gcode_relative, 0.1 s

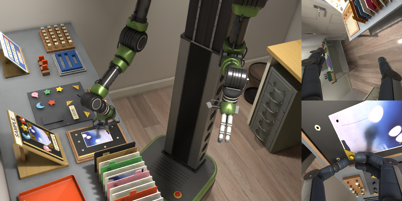R 415 -201 16, -14 -18 -97, 75 -67 2, 12, tips 0 -15 129, 12 14 131, -12 14 130. L 405 374 340, 69 32 -65, -59 -28 -76, 126, tips 0 75 145, 12 -74 147, -12 -74 147. Base. Camera 1414 688 1434, -62 -40 -68, -60 80 8

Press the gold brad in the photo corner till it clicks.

T1 G91 G1 X2.7 Y-1.3 Z0.8 A2.0 B-1.5 C0.0 S11.9
